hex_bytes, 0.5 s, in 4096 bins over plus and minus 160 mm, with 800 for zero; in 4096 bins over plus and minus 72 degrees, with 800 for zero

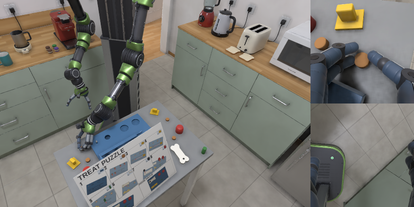R -488 1016 964, -26 92 -28, -95 -29 -6, 126, tips 0 -75 146, 12 74 147, -12 74 147. L -365 957 595, -29 64 -71, -80 25 55, 15, tips 0 17 144, 12 -14 146, -12 -17 146. Base. Camera 1826, 3 71 70, 100 -4 0

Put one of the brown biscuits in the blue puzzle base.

8068008048008008000008008008008008008008008008008FE65E50C84A7E67BAFFF80083981F8007E280D8007EE809800800800
